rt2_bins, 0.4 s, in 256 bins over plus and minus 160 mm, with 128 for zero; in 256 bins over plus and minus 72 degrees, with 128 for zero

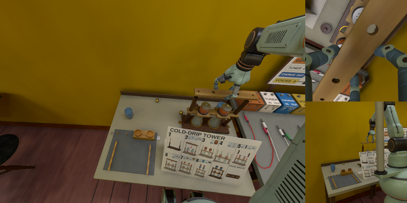R 493 -89 1068, 5 1 -100, 100 4 5, 62, tips 0 -38 147, 33 21 149, -37 18 149. Base. Head 6 52. Camera 47 218 1516, 61 6 -79, 10 -99 0

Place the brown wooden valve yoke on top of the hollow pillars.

0 128 128 117 128 127 128 170 128 128 128 128 128 128 128 128 128 128 128 128 128 128
